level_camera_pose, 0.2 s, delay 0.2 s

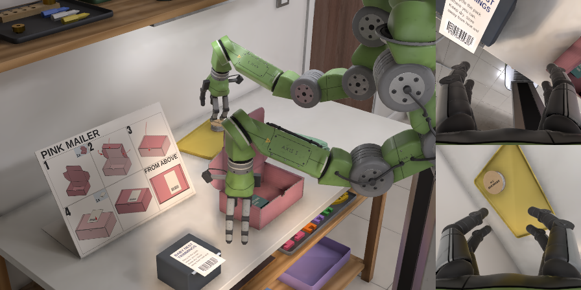R -21 869 1825, -16 95 25, 39 30 -87, 67, tips 18 -42 146, 18 42 146, -18 42 147, -18 -42 147. L 51 856 1165, 0 100 0, 11 0 99, 126, tips 18 74 147, 18 -74 147, -18 -74 147, -18 74 147. Base. Camera 993, 0 48 88, 100 0 0
R495717706484595525539530413067t500500500i500500500m500500500r500500500 L513714541500600500511500599126t500500500i500500500m500500500r500500500 B500500500

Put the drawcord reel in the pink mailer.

R499729726491600502534505406068r500499500
